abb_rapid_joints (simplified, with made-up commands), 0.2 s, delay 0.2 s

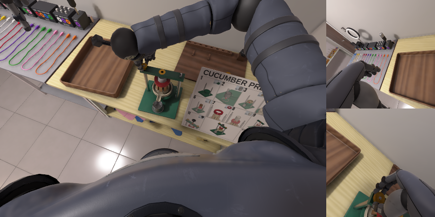R joints 90 14 -101 104 55 -97 119, 512 -12 210, 0 0 -100, 89 -45 0, 17, tips 15 29 124, 27 58 125, 6 64 125, -10 43 56, -22 42 51. L joints 96 54 -68 108 67 -99 62, 552 270 430, 1 0 -100, -97 -26 0, 96, tips 15 12 123, 21 -106 124, 4 -106 125, -13 -107 122, -28 -104 102. Torso joints 764. Base. Head -12 66. Camera 109 -12 652, 40 -8 -91, -21 -98 0
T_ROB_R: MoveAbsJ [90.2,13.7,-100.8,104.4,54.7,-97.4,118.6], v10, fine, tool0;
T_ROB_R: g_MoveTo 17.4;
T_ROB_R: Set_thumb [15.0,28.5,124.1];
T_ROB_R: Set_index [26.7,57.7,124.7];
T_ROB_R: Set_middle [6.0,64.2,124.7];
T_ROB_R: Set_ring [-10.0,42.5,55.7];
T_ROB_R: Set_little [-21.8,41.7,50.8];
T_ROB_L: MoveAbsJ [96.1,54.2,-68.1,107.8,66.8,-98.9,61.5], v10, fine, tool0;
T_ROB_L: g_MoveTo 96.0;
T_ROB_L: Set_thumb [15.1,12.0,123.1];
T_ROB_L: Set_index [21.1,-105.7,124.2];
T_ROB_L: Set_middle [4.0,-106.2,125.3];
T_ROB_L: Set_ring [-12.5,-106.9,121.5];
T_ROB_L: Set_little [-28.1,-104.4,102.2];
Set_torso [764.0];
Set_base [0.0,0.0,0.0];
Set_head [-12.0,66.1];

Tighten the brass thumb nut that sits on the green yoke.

T_ROB_R: MoveAbsJ [90.2,8.6,-100.6,97.0,61.9,-105.3,132.8], v150, fine, tool0;
T_ROB_R: g_MoveTo 0.0;
T_ROB_R: Set_thumb [23.1,67.4,105.0];
T_ROB_R: Set_index [19.8,39.9,117.3];
T_ROB_R: Set_middle [5.5,42.5,113.8];
T_ROB_R: Set_ring [-10.6,42.1,56.2];
T_ROB_R: Set_little [-21.0,40.8,51.5];
T_ROB_L: MoveAbsJ [96.2,54.0,-68.2,107.8,66.8,-99.1,61.7], v10, fine, tool0;
